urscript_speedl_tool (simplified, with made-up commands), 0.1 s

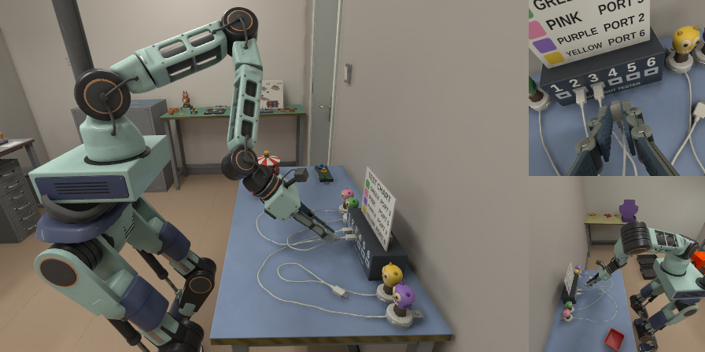R 143 423 576, 74 68 -1, -1 0 -100, 15. Camera 497, -1 42 91, 100 3 0

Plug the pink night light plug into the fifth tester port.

speedl(in_tool([0.029, 0.094, 0.086, -0.02, 0.00, 0.02]), a=5)
rq_move(254)
